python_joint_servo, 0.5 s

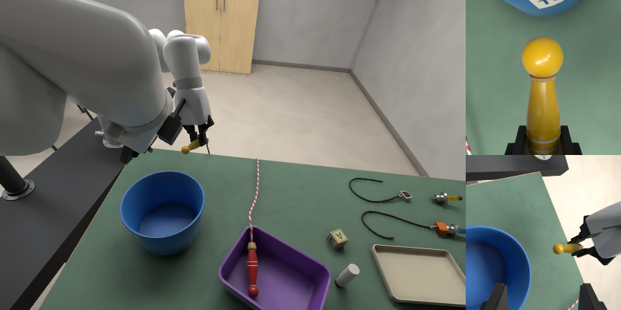R joints 54 3 -36 96 41 88 -154, 454 -27 326, -27 58 -77, 28 81 51, 56. L joints 101 -85 -67 139 -73 77 -40, 464 197 146, 24 -32 -92, -93 19 -30, 23. Camera 660 -352 604, -11 73 -67, 98 20 7
right.servo_j([0.950, 0.046, -0.630, 1.678, 0.713, 1.538, -2.681])
right.gripper.move(0.056)
left.servo_j([1.768, -1.476, -1.175, 2.434, -1.278, 1.351, -0.698])
left.gripper.move(0.023)

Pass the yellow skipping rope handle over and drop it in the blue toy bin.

right.servo_j([0.892, 0.156, -0.635, 1.623, 0.940, 1.563, -2.766])
left.servo_j([1.822, -1.642, -1.152, 2.360, -1.227, 1.273, -1.042])
left.gripper.move(0.000)
